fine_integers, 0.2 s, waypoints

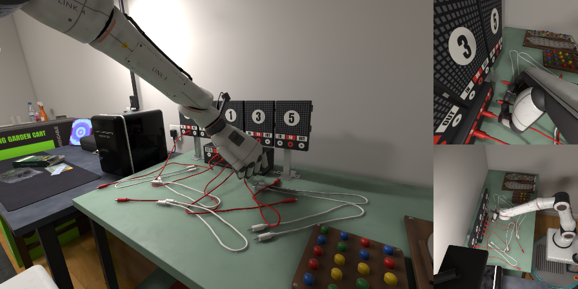R 699 -83 815, 48 17 -86, -2 -98 -21, 0, tips 24 52 155, 26 77 157, 9 64 89, -14 61 80, -31 60 72. Base. Camera 125 -385 1097, 77 58 -28, 59 -81 -6
69934,-8272,81491,-28492,1119,-7307,0,2449,5201,15478,2609,7739,15692,950,6375,8931,-1405,6105,7971,-3132,5962,7215,0,0,0

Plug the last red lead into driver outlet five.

70281,-8218,81610,-28455,1065,-7391,0,2499,5851,15178,2729,6997,15280,947,6379,8923,-1430,6152,7988,-3081,5965,7215,13,1,0
